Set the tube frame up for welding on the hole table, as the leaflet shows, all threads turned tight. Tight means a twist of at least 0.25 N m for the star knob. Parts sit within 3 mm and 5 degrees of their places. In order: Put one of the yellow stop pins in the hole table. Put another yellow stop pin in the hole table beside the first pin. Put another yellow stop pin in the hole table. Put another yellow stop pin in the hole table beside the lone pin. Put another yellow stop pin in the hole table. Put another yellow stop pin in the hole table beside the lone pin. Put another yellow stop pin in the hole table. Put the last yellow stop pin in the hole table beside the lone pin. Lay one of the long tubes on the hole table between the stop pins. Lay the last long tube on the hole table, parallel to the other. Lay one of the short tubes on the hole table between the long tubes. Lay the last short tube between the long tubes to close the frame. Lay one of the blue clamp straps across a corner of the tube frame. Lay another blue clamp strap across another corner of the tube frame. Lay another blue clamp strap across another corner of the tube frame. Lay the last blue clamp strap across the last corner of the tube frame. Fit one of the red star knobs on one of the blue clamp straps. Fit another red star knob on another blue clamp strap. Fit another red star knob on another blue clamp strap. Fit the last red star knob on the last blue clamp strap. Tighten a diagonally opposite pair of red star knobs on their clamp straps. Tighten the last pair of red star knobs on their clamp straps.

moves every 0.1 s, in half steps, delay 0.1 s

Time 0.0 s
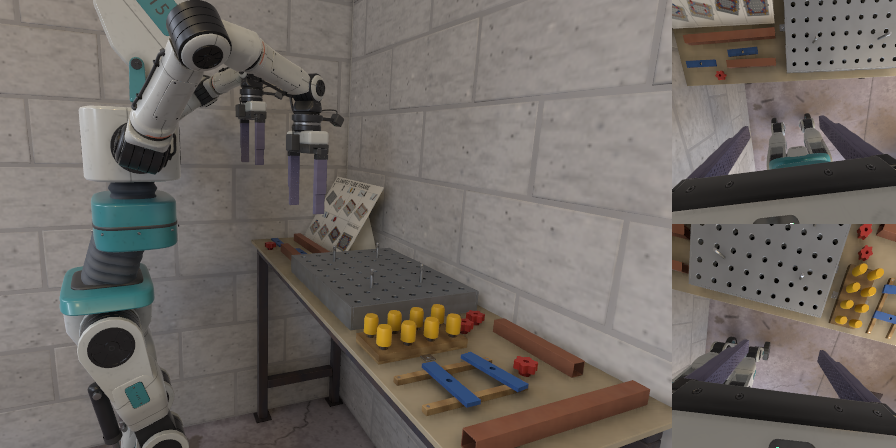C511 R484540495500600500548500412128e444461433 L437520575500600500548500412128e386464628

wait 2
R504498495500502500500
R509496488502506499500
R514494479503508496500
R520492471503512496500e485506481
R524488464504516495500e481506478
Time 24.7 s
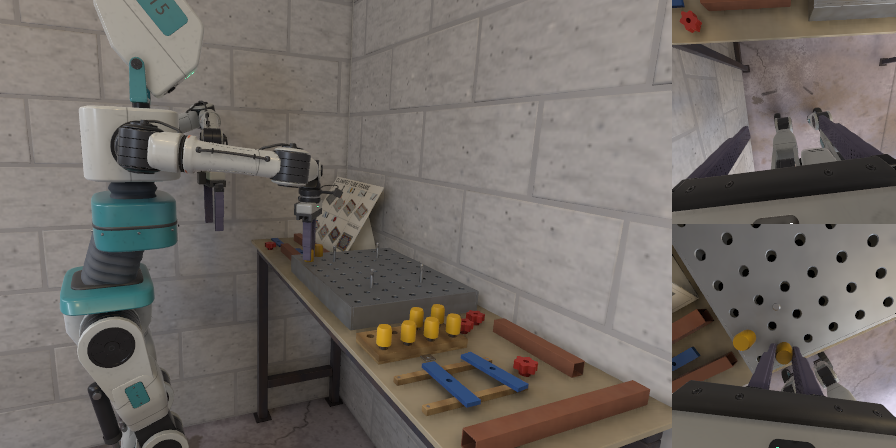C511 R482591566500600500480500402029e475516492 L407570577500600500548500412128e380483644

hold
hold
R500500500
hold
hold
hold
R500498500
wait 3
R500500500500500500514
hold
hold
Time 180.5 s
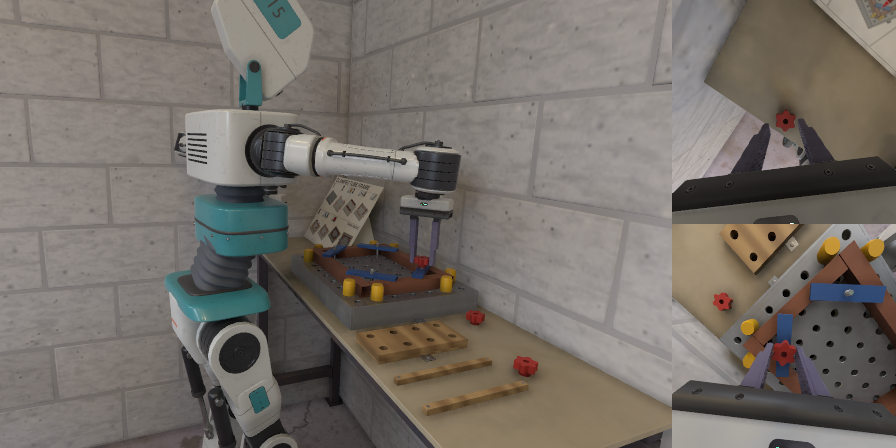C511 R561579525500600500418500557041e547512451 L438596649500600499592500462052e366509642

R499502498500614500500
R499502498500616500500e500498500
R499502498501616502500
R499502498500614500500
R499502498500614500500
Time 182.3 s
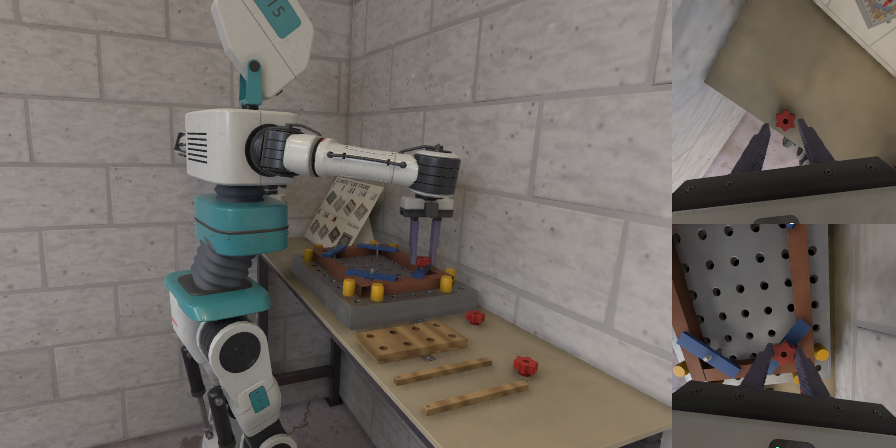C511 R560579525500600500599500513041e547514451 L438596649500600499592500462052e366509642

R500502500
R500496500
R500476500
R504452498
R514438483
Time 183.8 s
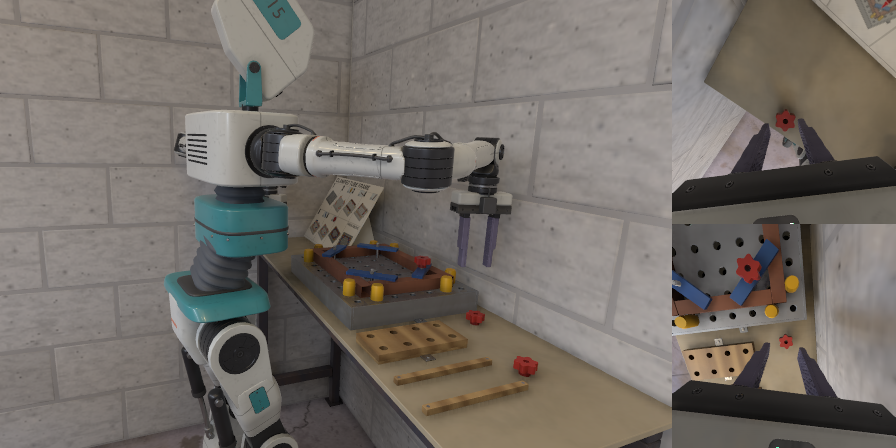C511 R586573494499600500599501513052e540510435 L438596649500600500592500462052e366510642

R503590496
R500572500
R498552501
R500528500
R500508500
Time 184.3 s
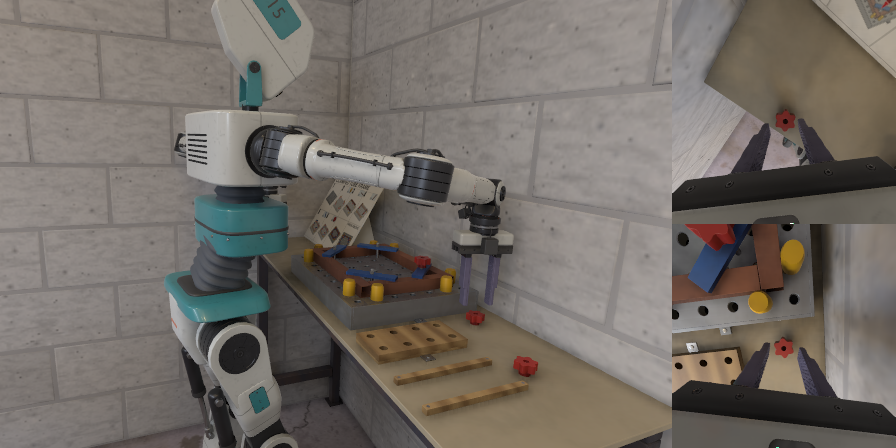C511 R587595492500600500599500513052e540516435 L438596649500600500592500462052e366510642

hold
hold
hold
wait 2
R501502497500486500500
R501508497500470500500
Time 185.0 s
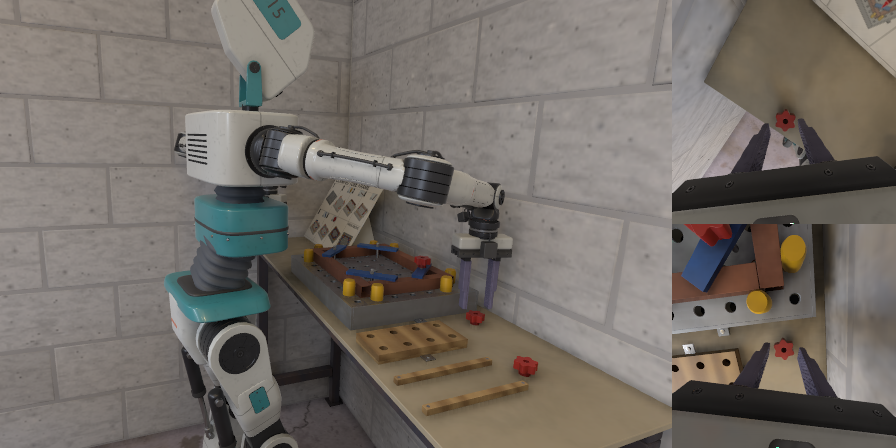C511 R587596492500600500599500514052e540516435 L438596649500600499592500462052e366510642

R501516497500466500500
R503524496500468500500
R501530497500480500500
R499532498
R500520500
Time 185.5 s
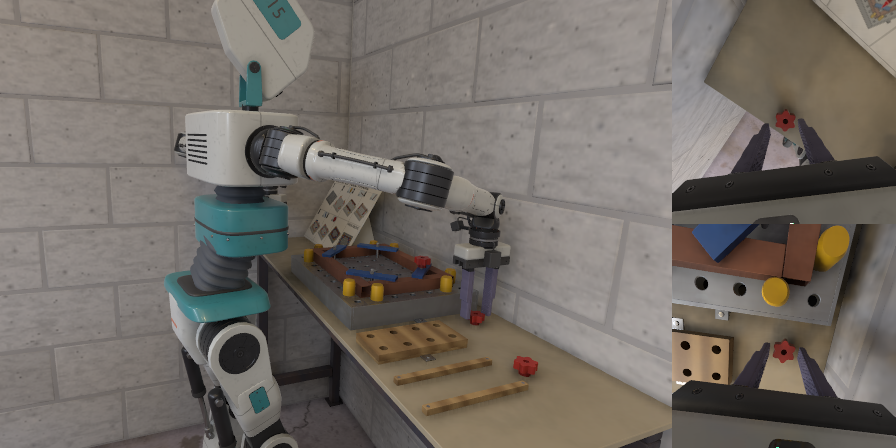C511 R587602491500600500592500539052e540518436 L438596649500600500592500462052e366510642

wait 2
R500498500500500500460
R500498500500500500460
R500500500502500499460
hold
R500500500500500500500
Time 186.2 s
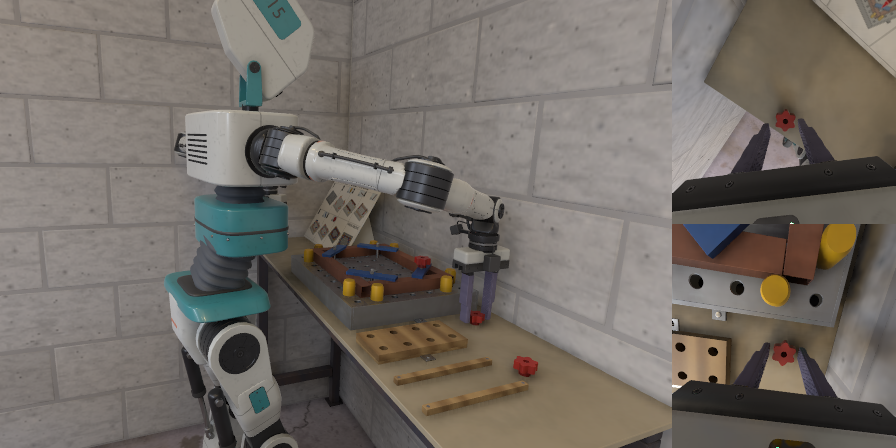C511 R587604491500600500592500539052e539519436 L438596649500600499592500462052e366510642

R501500502500500500490
R501500502500500500490
R500500500500500500490
hold
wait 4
R500472500
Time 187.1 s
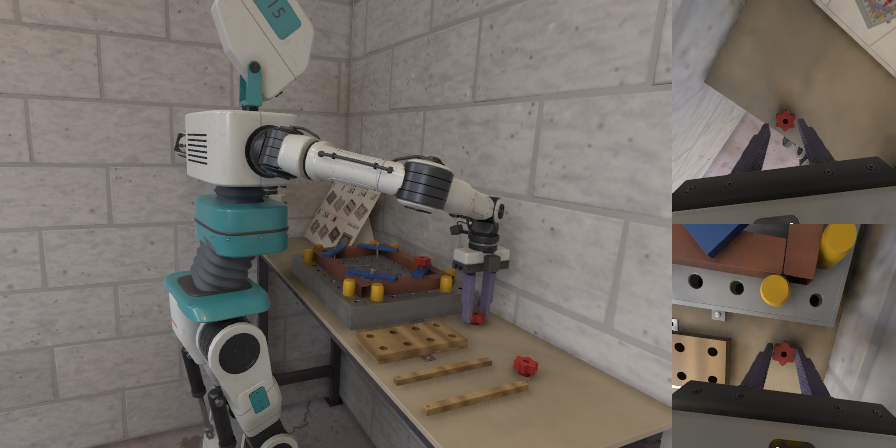C511 R587604491500600500592500539041e539519436 L438596649500600500592500462052e366510642

R500442500
R500416500
R498402501498498501500e499468494
R489398508498486501500
R478406519498472501500
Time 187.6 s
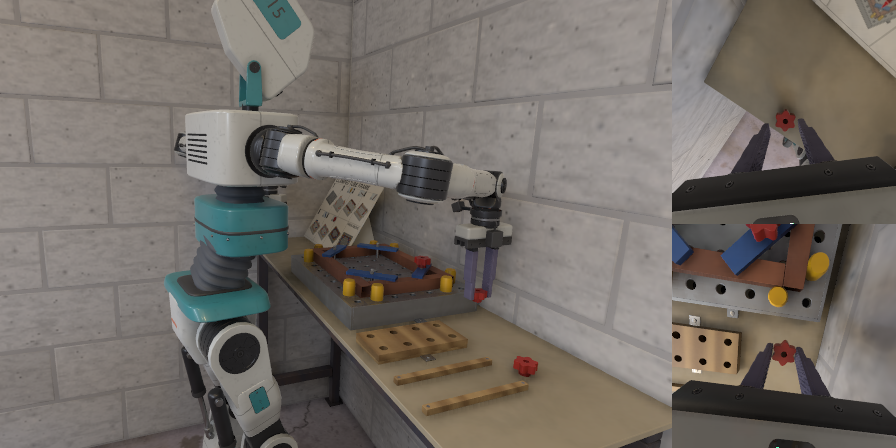C511 R587586491501600500592499539041e539513434 L438596649500600499592500462052e366509642

R464430534500452500500
R450456546500434500500
R443478550498426501500
R444492551499424503500
R444500551501424502500
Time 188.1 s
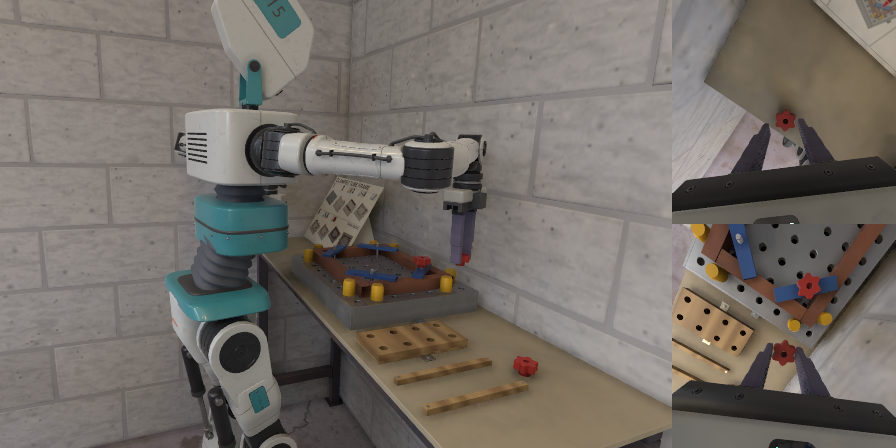C511 R578570499501600500567499574041e540510435 L438596649500600499592500462052e366509642

R444502551500426500500e513494520
R444500551500426500500e513494525
R444498551501426502500
R443500550501426502500
R445502549500426500500
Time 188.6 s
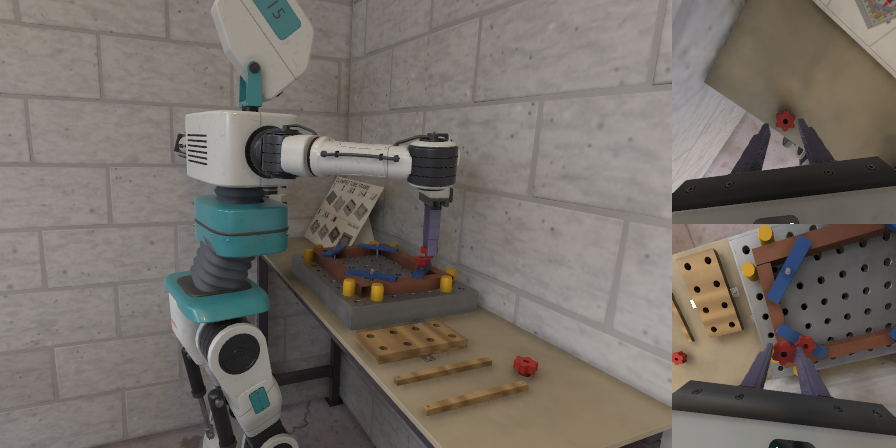C511 R561569515501600500493500600041e544509442 L438596649500600500592500462052e366510642

R446500550500426500500
R444500551501426502500
R444500551501426502500
R443500550500426500500
R443500550500426500500
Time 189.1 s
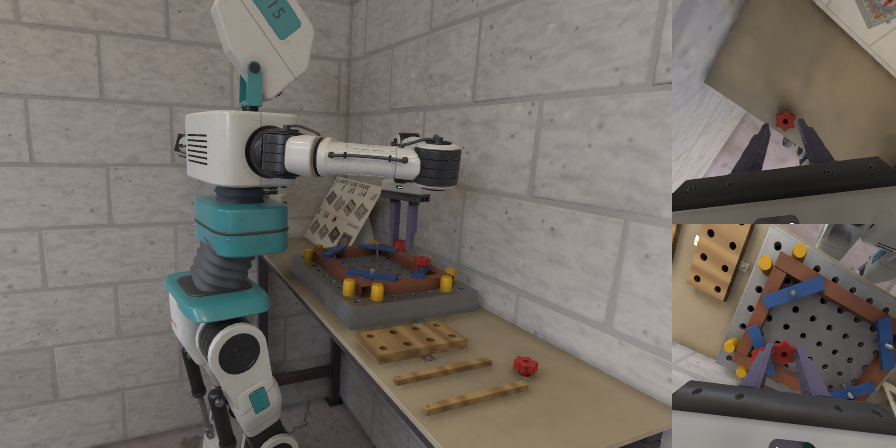C511 R545569529501600500428500570041e548510455 L438596649500600500592500462052e366510642

R444500551500426500500
R444500551501426502500e509498561
R445500549501426502500e504494566
R445500549500426500500
R444500551500426500500
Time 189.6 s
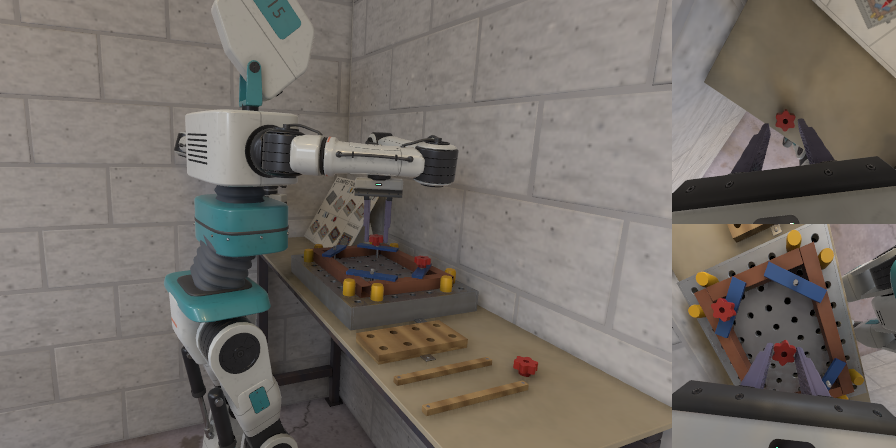C511 R529569543500600500400500504041e551510472 L438596649500600500592500462052e366509642

R444500551501426502500
R446500550501426502500
R445500549500426500500
R443500550500424500500
R446504550501426502500
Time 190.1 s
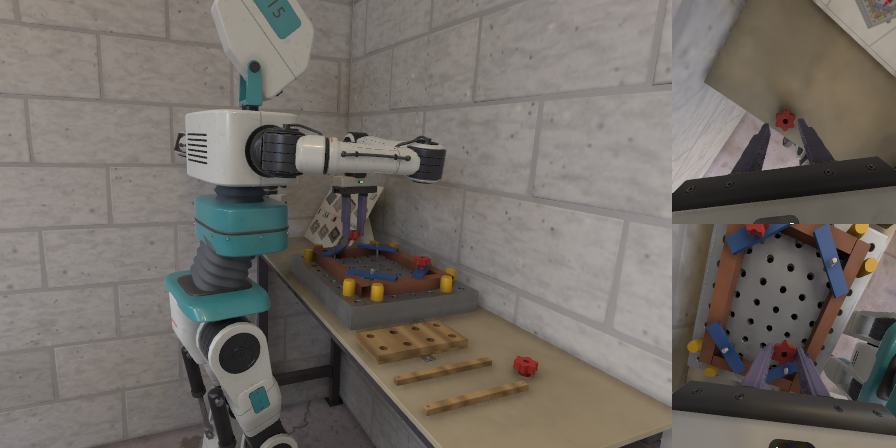C511 R513570557500600500423500437041e549511493 L438596649500600500592500462052e366509642

R450512546501432502500
R464526531503452501500
R480534518502474499500
R492524507
R498508501500498500500
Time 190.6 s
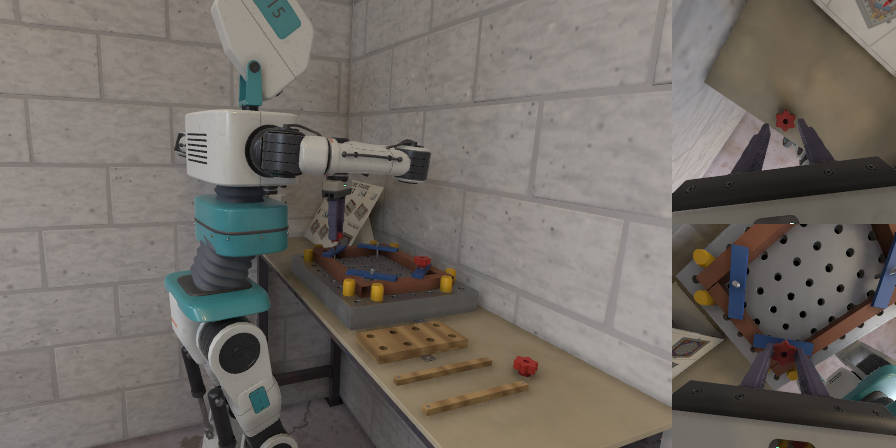C511 R502575568500600500465500406041e545513506 L438596649500600500592500462052e366510642

R500500500501500502500
R500500500
hold
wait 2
R501502502
R501504502
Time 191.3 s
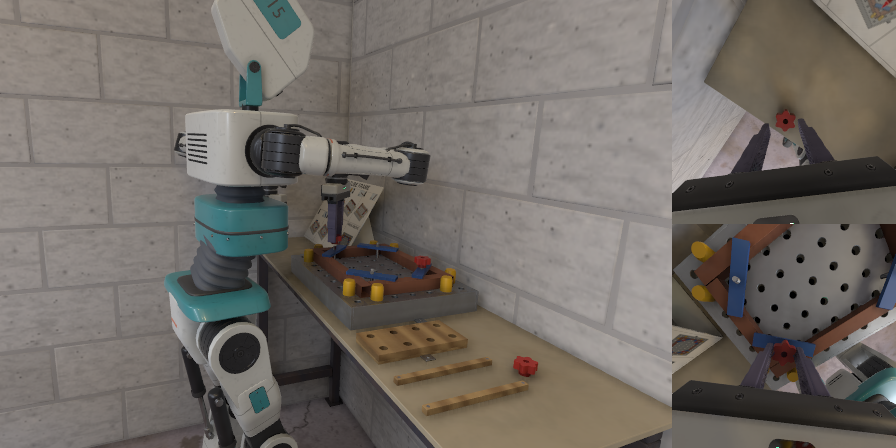C511 R501576568500600500466500406041e545514506 L438596649500600499592500462052e366510642

R500508500
R500510500
R500512500
R500512500
R500508500
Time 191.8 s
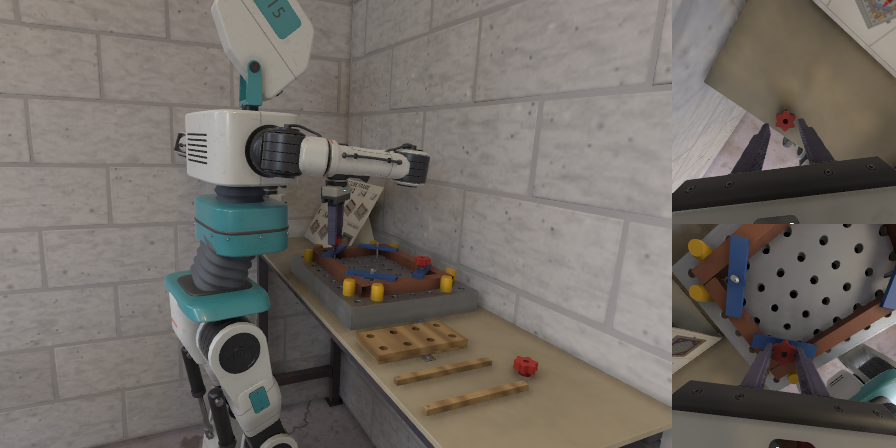C511 R502578568499600500466500406041e545515506 L438596649500600500592500462052e366510642

R500506500500508500500
R500504500500548500500
R500504500500590500500
R500504500500608500500
R500504500500612500500
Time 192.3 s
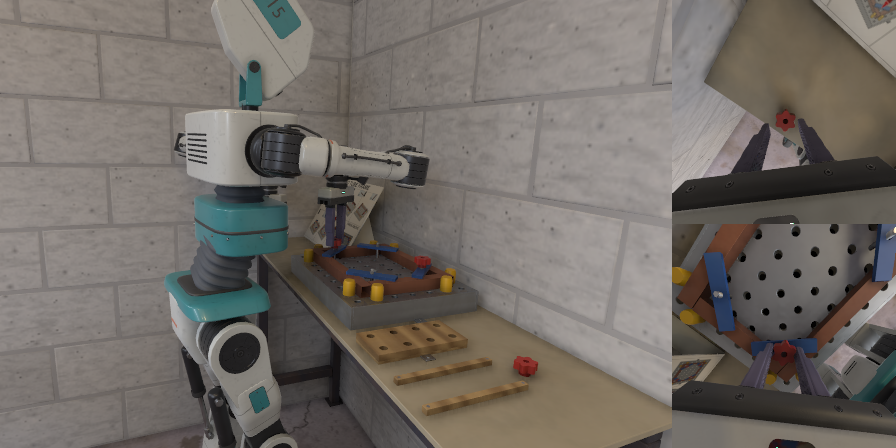C511 R502579568500600500435500424041e544516506 L438596649500600500592500462052e366509642

R500504500502614499500
R500504500502614499500
R500504500500612500500
R500504500500612500500
R499504498500614500500
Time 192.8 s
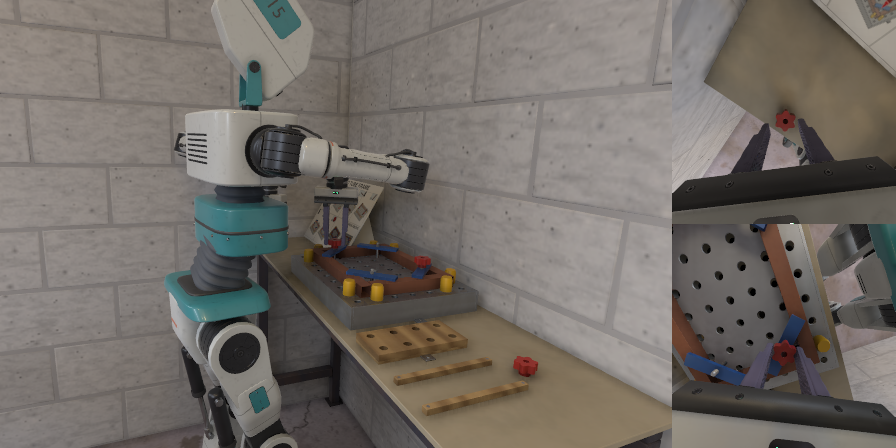C511 R502579568500600500402500520041e544519506 L438596649500600500592500462052e366510642

R499504498500614500500
R499504498500612500500
R497504499500612500500
R497504499500612500500
R498504501500612500500
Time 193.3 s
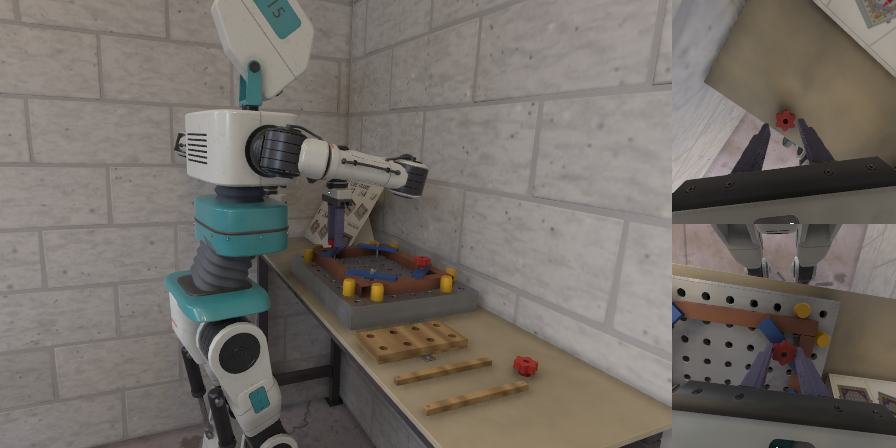C511 R502579568500600500472500596041e544522506 L438596649500600499592500462052e366510642

R498504501500614500500
R498504501500606500500
R498504501500564500500
R498504501500522500500
hold
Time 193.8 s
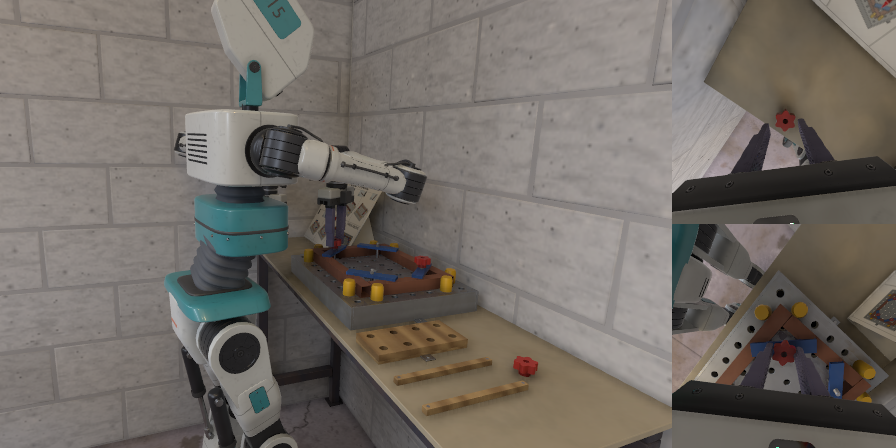C511 R502579568500600500557500582041e543525507 L438596649500600500592500462052e366509642

hold
R500500500
hold
hold
hold
R500500500500500500511
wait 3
R500498500
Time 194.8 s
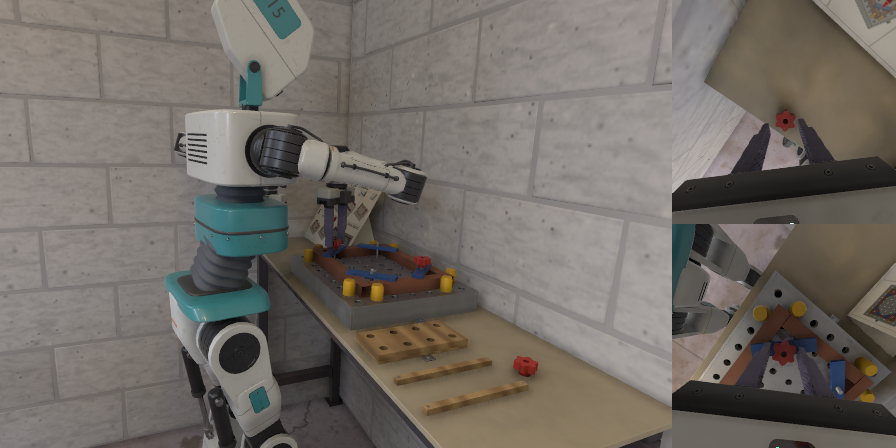C511 R502579568500600500560500580052e543525506 L438596649500600500592500462052e366510642

R498480501 L503504501500510500500
R500454500e507452505 L505508504500522500500
R513442482e519418485 L505516504500524500500
R531442456e528430451 L506526503502522499500
R545460432e528468423 L504528503502516499500
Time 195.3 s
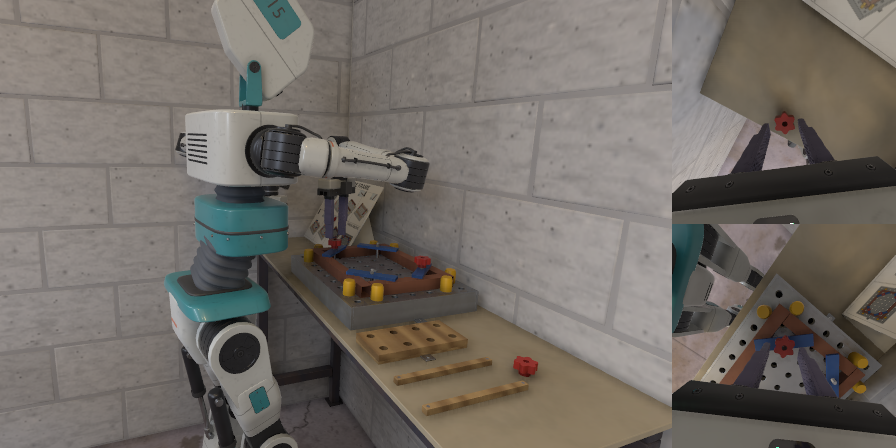C511 R503571566501600500560499580052e545515506 L439598650500600499587500450052e367510643

R557486416 L503528501500506500460
R563500411498500501500 L500520500500500500460
R563502411 L500506500500500500460
R560500410 L500500500500500500460
R562500409 L500500500500500500490
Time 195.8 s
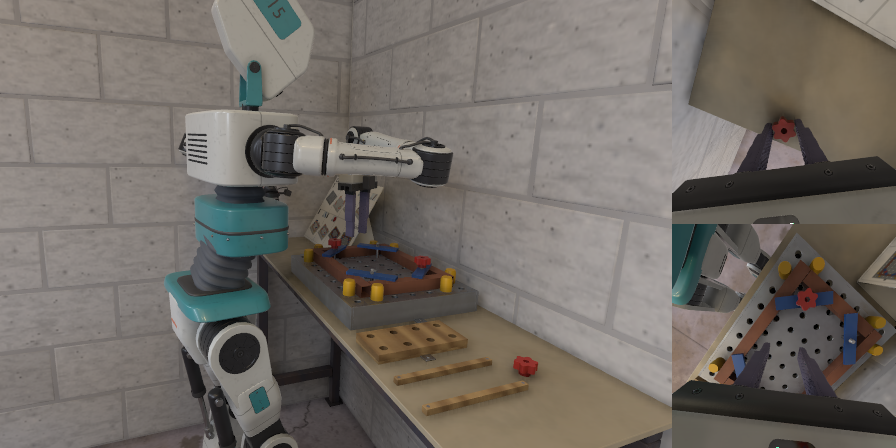C511 R518566544500600501560499580052e551512478 L439604650500600500583500444041e370510644

R563500411 L500500500500500500490
R563500411 L500498500500500500490
R563500411
R563500411
R562500409
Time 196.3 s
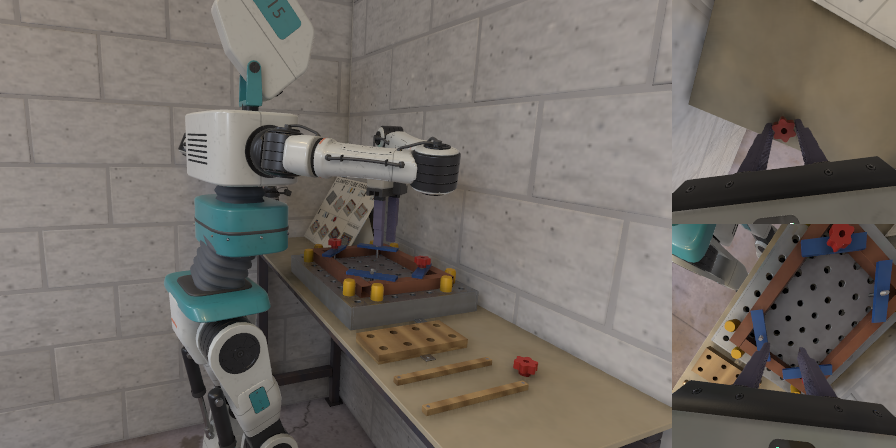C511 R536566519500600500560500580052e545512445 L439604650500600500583500444041e370510644

R563500411
R563500411
R563500411
R563500411
R563500411
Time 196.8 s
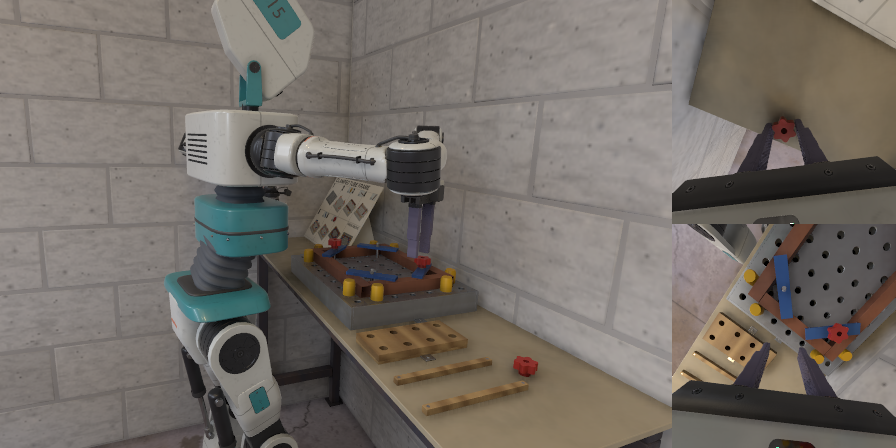C511 R553566494500600500560500580052e531510423 L439604650500600500583500444041e370510644

R563500411
R563500411
R563500411
R562500409
R562500409
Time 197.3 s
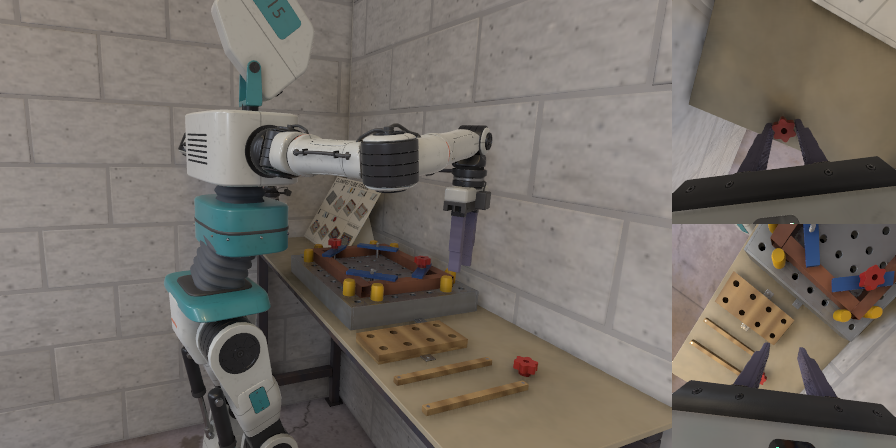C511 R571566469500600500560500580052e521507414 L439604650500600500583500444041e370510644

R563502411
R562508414
R560518414
R550544429
R537576450
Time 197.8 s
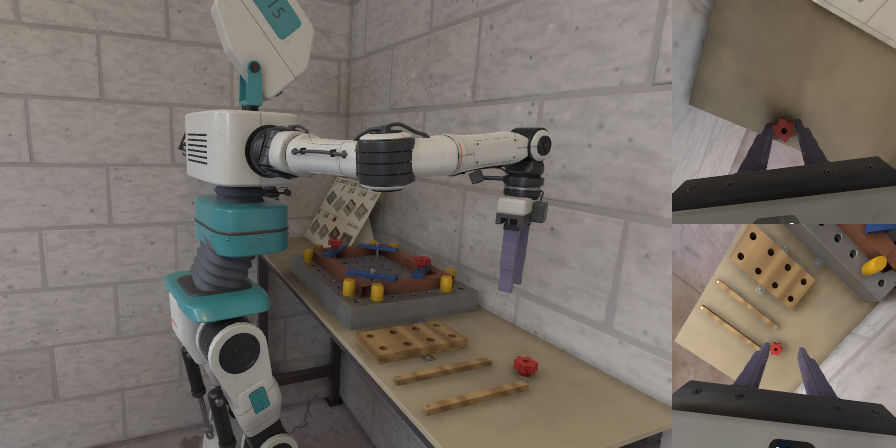C511 R588568443499600500560500580052e520507413 L439604650500600500583500444041e370510644

R521596475
R508602493
R501588502
R499564503
R501536502
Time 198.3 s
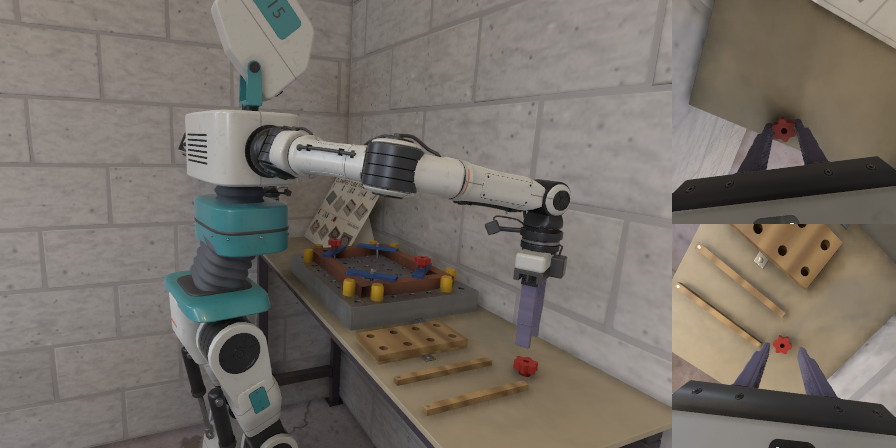C511 R593591436500600500560500580052e523510415 L440604650500600500583500444041e370510644

hold
hold
hold
R500500500 L500474500
L500444500
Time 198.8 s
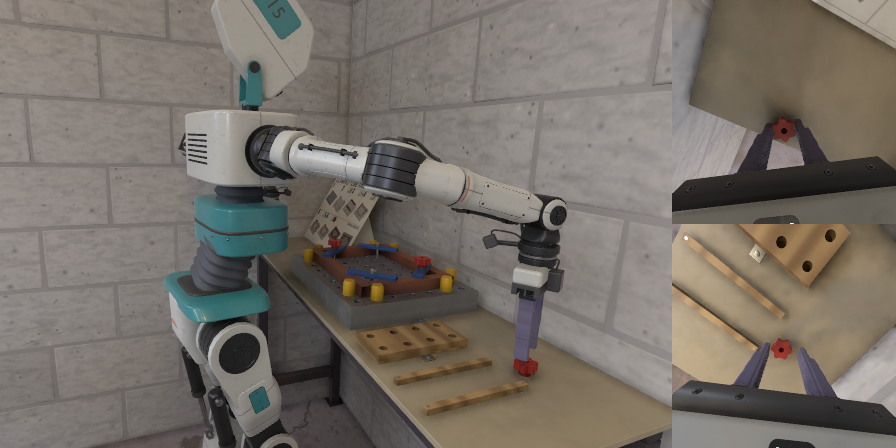C511 R593596436500600500560500580052e523511416 L439604650500600500583500444041e370510644

L501418497
L504404495500498500500
L520406487500494500500
L540416473498488501500
L563444456499482503500
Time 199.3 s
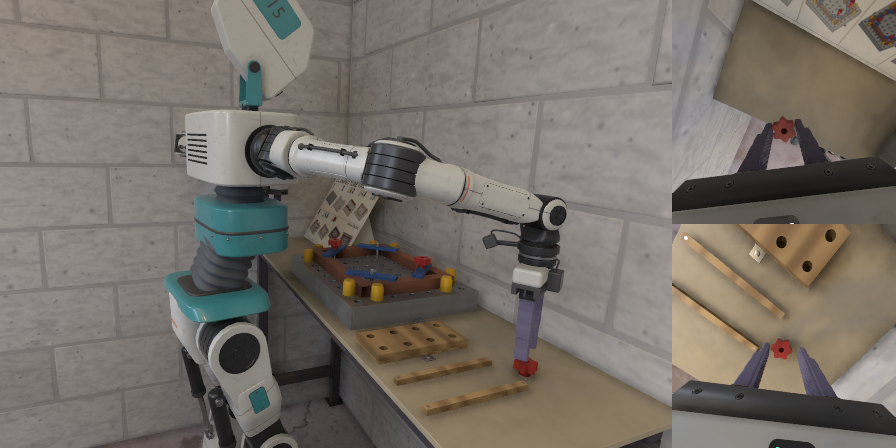C511 R593596436500600500560500580052e523511416 L442582649501600500584499446041e366509642

L578474443501478502500
L587492439500476500500e598478537
L589498438499476498500e603474530
L587498439499474498500
L587500439499474498500
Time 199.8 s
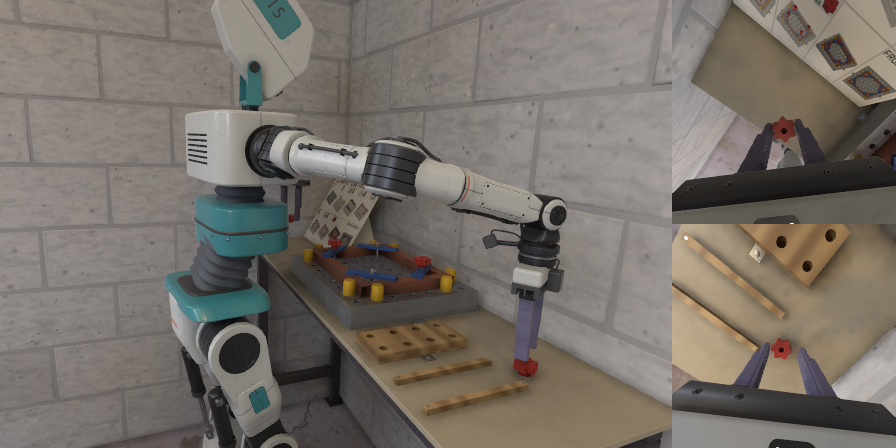C511 R593596436500600500560500580052e523511416 L463574634499600501594501465041e391503652

L587500439499476498500
L587500439499476498500
L589500438499474498500e607488487
L589500438499474498500e604484477
L588500440501476497500
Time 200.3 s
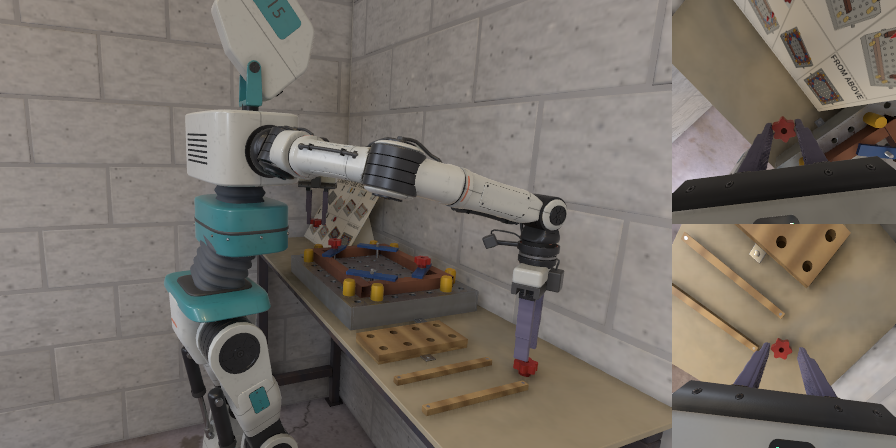C511 R593596436500600499560500580052e523511416 L487574616499600500599501489041e423500652

L588500440501476497500
L587500439499474498500
L587500439499474498500
L588500440501476497500
L588500440501476497500e577500440
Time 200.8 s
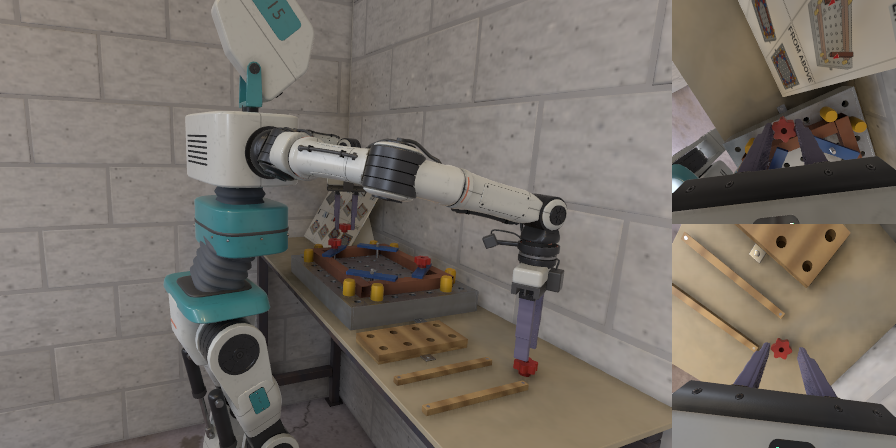C511 R593596436500600500560500580052e523512416 L512574599499600500599501514041e451499641

L585500442501476497500e573498433
L579502445501478497500e565502430
L562510459501482497500
L539514476501488497500
L519510492
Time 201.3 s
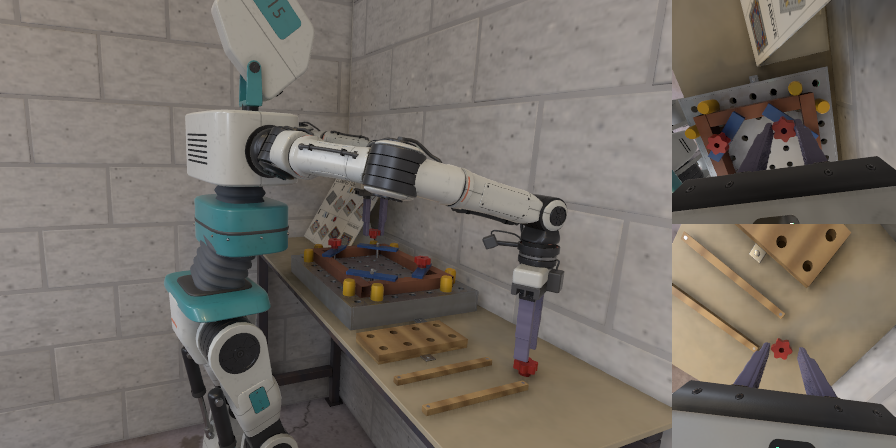C511 R593596436500600500560500580052e523511416 L534575584499600501594501535041e470500622

L506504499
L501500502499500498500
hold
hold
hold
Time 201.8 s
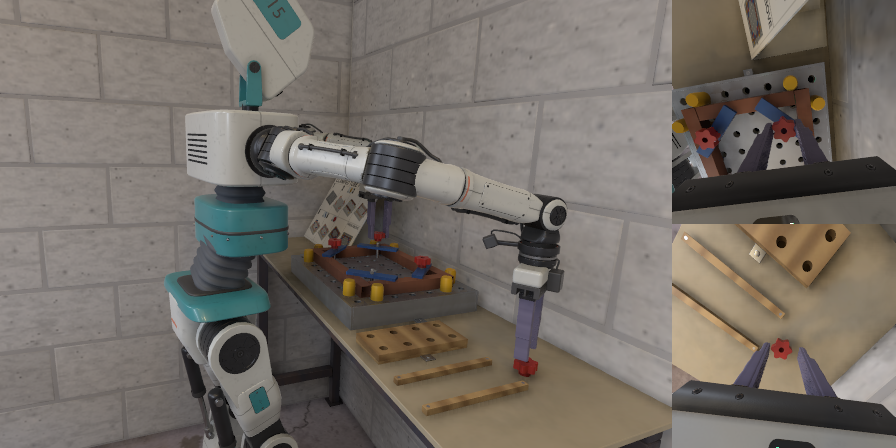C511 R593596436500600500560500580052e523511416 L536576583500600500593499537041e472501620

hold
L501502502
L499504503
L499508503
L500512500
L500512500
L500510500
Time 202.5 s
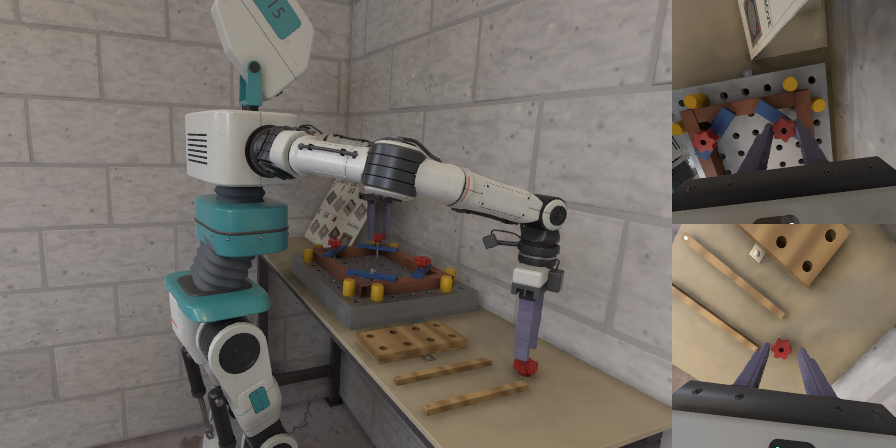C511 R593596436500600500560500580052e523511416 L536578583500600500593500537041e472502621

L500510500
L500508500500508500500
L500504500501546502500
L500504500501588502500e503502496
L500504500501606502500
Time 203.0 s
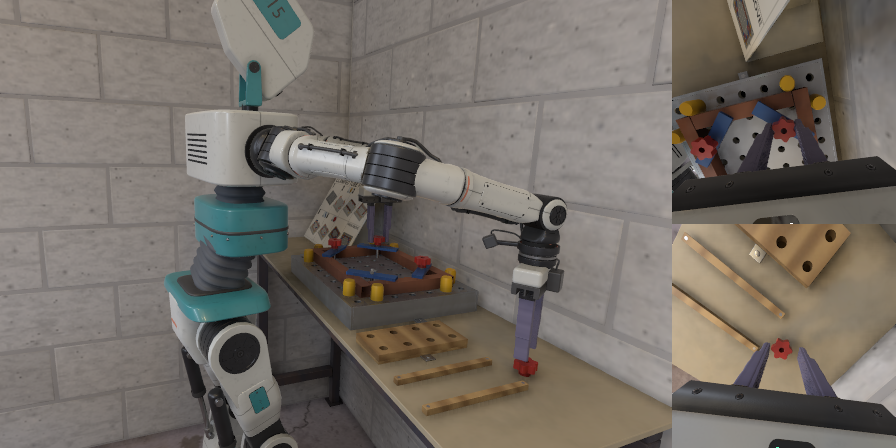C511 R593596436500600500560500580052e523511416 L536579583501600500598499522041e472503621

L500504500501610502500
L500504500501610502500e498508501
L500504500501610502500
L500504500501610502500e503502496
L500504500500610500500
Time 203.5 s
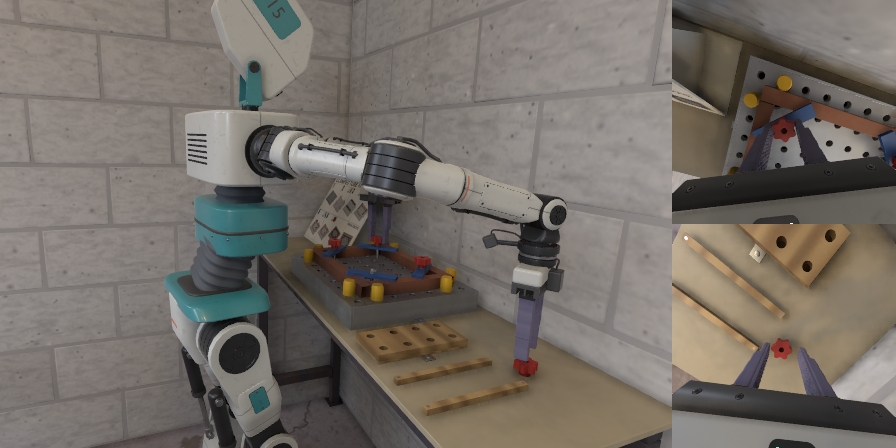C511 R593596436500600500560500580052e523511416 L536579583501600500569500428041e472505621

L500504500500610500500
L500504500500610500500e500504500
L500504500500610500500
L500504500500610500500
Re500502500 L500504500500608500500e500502500
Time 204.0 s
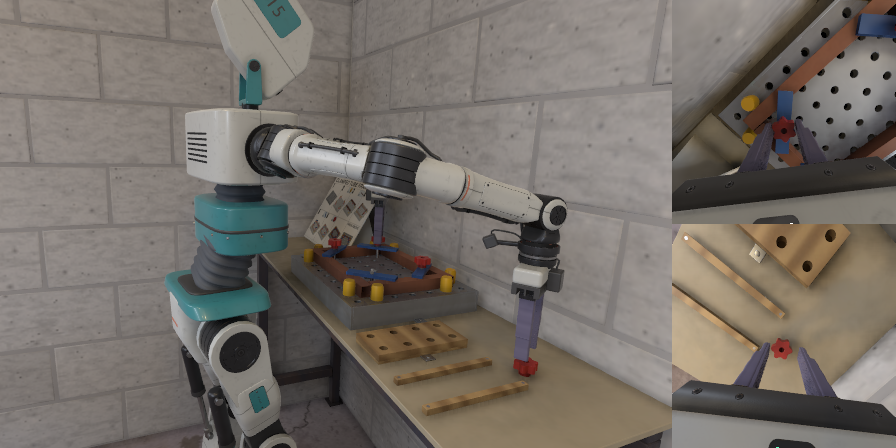C511 R593596436500600500560500580052e523510416 L536579583500600500471500404041e472505621

L500504500500608500500
L500504500500610500500
L500504500500610500500
Re500502500 L500504500500610500500e500500500
L500504500499608498500
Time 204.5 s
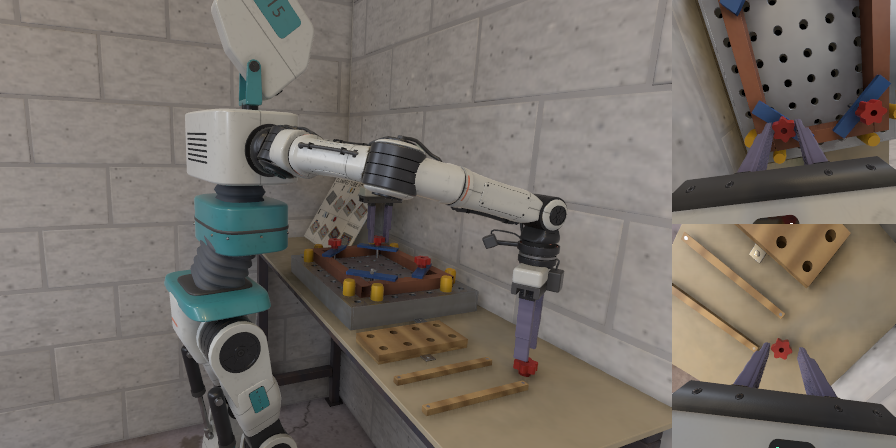C511 R593596436500600500560500580052e523511416 L536579583500600500403500477041e472507621

L500504500499608498500
L500504500500610500500e498504501
L500504500500610500500
L500504500497610499500e499500503
L500504500498610501500
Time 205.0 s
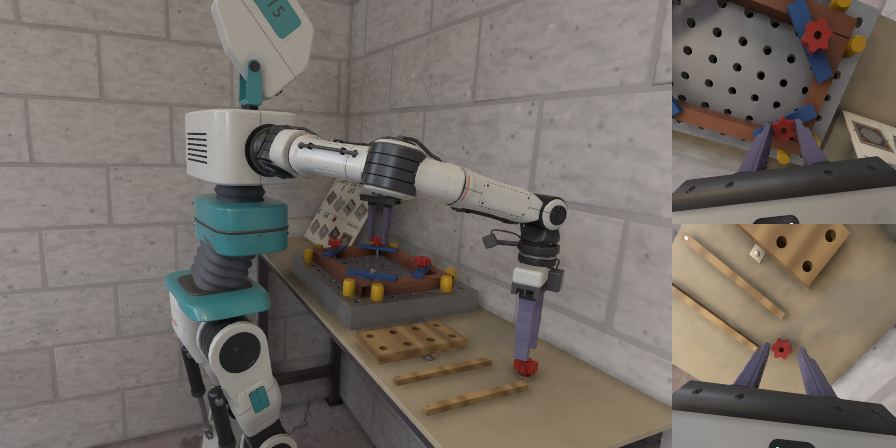C511 R593596436500600500560500580052e523511416 L536579583500600500431499572041e472507620

L500504500500608500500
L500504500498608501500
L500504500498602501500e499502503
L500504500500564500500
hold
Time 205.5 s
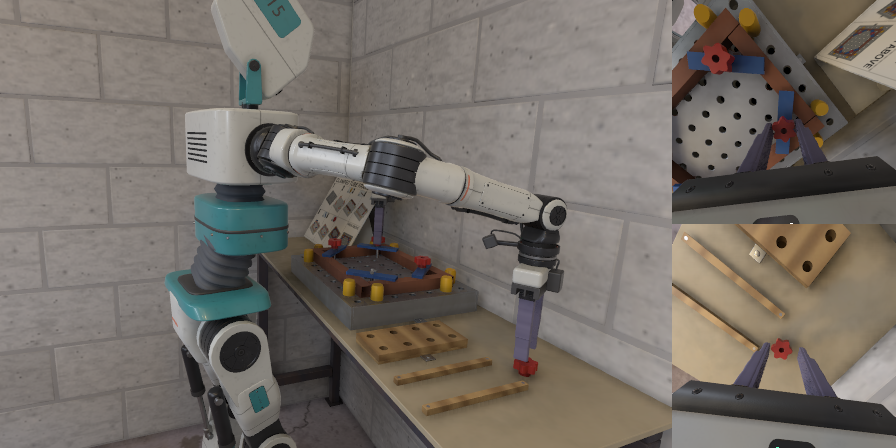C511 R593596436500600500560500580052e523511416 L536579583500600501526499597041e472507621

hold
hold
R502500499500484500500
R501500497500466500500
R500500496500452500500
